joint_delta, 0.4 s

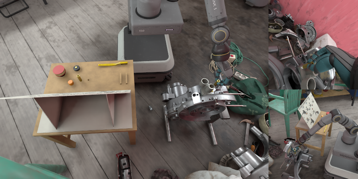R joints -40 40 -8 97 -32 7 41, 520 291 494, 5 -2 -100, 91 42 3, 4, tips 13 31 104, 20 45 105, 5 49 105. Torso joints 179. Base. Camera 881 -108 1099, -48 1 -88, 4 100 -1

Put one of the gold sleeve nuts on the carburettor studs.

R507506507495501504496496t501510497i499496499m499493497 B500500500
